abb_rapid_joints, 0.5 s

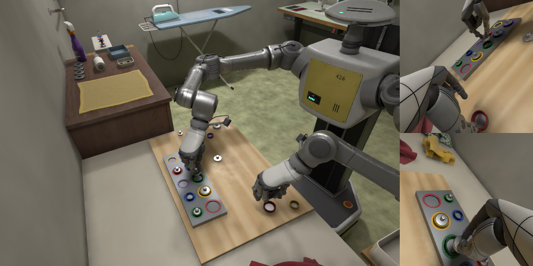R joints 80 43 -63 77 -110 64 -152, 732 -52 79, 0 -1 -100, 91 41 -1, 0, tips 17 40 134, 17 63 135, 7 48 69, -11 46 62. L joints 54 61 -46 128 56 -76 49, 607 179 74, 1 0 -100, -90 43 -1, 32, tips 13 -18 134, 16 -84 135, 6 -47 80, -11 -43 71. Torso joints 544. Base. Camera 1003 483 713, -38 -68 -62, -84 53 -7
T_ROB_R: MoveAbsJ [80.2,43.0,-63.0,77.3,-109.6,63.9,-152.0], vmax, fine, tool0;
T_ROB_R: g_MoveTo 0.0;
T_ROB_R: Set_thumb [16.8,40.1,134.3];
T_ROB_R: Set_index [17.2,63.1,135.4];
T_ROB_R: Set_middle [7.4,48.5,69.4];
T_ROB_R: Set_ring [-10.8,45.7,61.7];
T_ROB_L: MoveAbsJ [53.8,61.0,-46.2,128.5,56.2,-76.3,48.8], vmax, fine, tool0;
T_ROB_L: g_MoveTo 31.5;
T_ROB_L: Set_thumb [13.2,-17.9,133.8];
T_ROB_L: Set_index [15.9,-83.9,135.2];
T_ROB_L: Set_middle [6.4,-47.3,79.8];
T_ROB_L: Set_ring [-10.7,-43.3,71.2];
Set_torso [543.9];
Set_base [0.0,0.0,0.0];

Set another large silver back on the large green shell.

T_ROB_R: MoveAbsJ [80.3,42.2,-63.0,76.7,-109.6,63.4,-152.6], vmax, fine, tool0;
T_ROB_R: Set_thumb [16.8,44.1,133.1];
T_ROB_R: Set_index [17.4,59.1,134.1];
T_ROB_R: Set_middle [6.4,47.4,71.6];
T_ROB_R: Set_ring [-10.8,45.4,63.9];
T_ROB_L: MoveAbsJ [52.9,62.1,-45.8,129.1,56.7,-75.9,48.4], vmax, fine, tool0;
T_ROB_L: g_MoveTo 31.4;
T_ROB_L: Set_thumb [13.1,-17.9,133.8];
T_ROB_L: Set_index [15.8,-83.9,135.3];
T_ROB_L: Set_middle [6.3,-47.4,80.0];
T_ROB_L: Set_ring [-10.7,-43.0,71.1];
Set_base [0.0,-0.1,0.0];
